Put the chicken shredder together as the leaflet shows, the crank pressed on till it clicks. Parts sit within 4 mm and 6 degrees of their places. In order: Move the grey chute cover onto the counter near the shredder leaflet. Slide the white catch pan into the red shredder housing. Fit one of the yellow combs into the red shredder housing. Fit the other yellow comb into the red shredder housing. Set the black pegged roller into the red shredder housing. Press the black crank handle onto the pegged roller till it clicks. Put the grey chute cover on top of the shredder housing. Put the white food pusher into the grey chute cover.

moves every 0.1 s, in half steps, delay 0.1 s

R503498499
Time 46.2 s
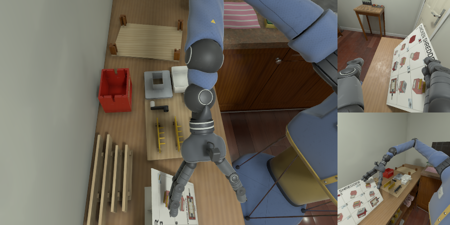C561 R528644263510558420401497485152t500408677i515590678m485590678e534572439

R504494498
R504486498e501492506
R504472498e501478506
R503460499e501466506
R503452499e501462506
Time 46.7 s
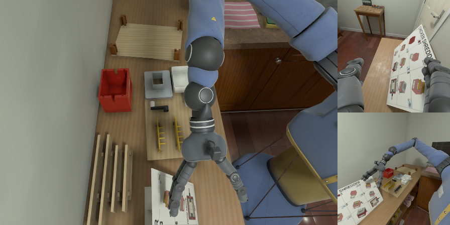C561 R528641263510558419401498485152t500408677i515590678m485590678e534570439

R503442499e503456507
R504440498e504454505
R502446497e504458505
R502456497e501466506
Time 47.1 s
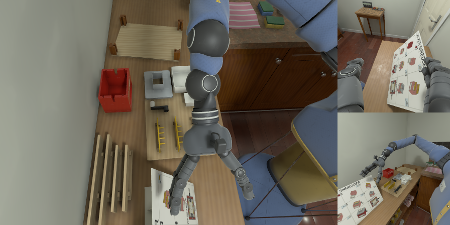C561 R528630263510558419401498485152t500408677i515590678m485590678e535560440

R503460499e501468506
R503458499e501464506
R503454499e501462506
R504450498e501460506
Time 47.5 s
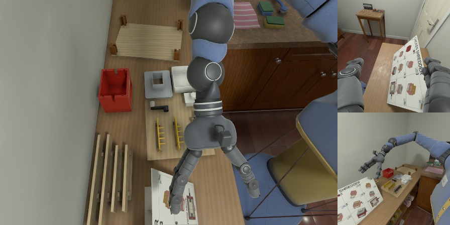C561 R528622263511558419401498485152t500408677i515590678m485590678e535551439

R504452498e501460506
R504454498e501460506
R503454499e503462507
R503456499e503464507
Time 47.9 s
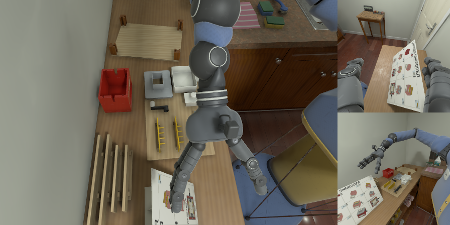C561 R528612263511558419401498485152t500408677i515590678m485590678e534542439

R503458499e501466506
R504460498e499464504
R504468498e498466503
R504480498
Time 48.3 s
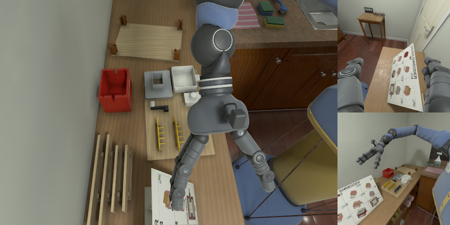C561 R528603263511558419401498485152t500408677i515590678m485590678e534533439

hold
hold
hold
hold
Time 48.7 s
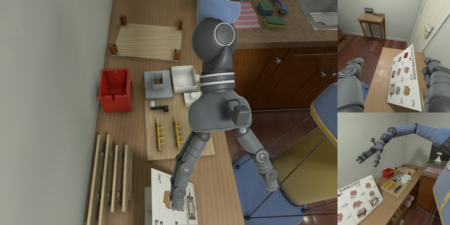C561 R528601263511558420401498485152t500408677i515590678m485590678e534530439

hold
B498498496
B490491483
B480481466
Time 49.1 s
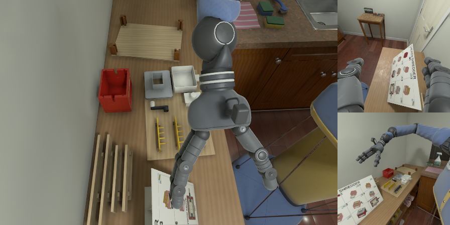C561 R528602265510559420401498486152t500408677i515590678m485590678e535530440

B471473451
B465469442
B465469441
B470473449
